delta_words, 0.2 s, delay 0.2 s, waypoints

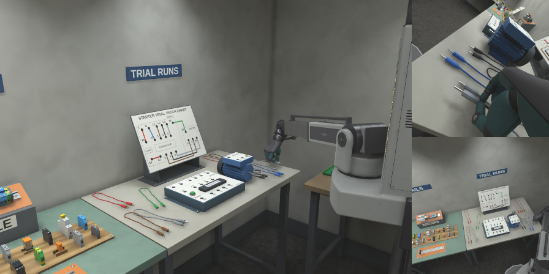R 389 644 1801, 4 100 -5, -76 0 -65, 0, tips 18 41 103, 19 55 103, 7 33 77, -8 29 69, -17 31 61. Base. Camera 667, 0 26 97, 100 1 0

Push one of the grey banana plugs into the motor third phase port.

R up 20 tipaway 0t500502499i501497498m500500501r500500499l501500501 B500500500
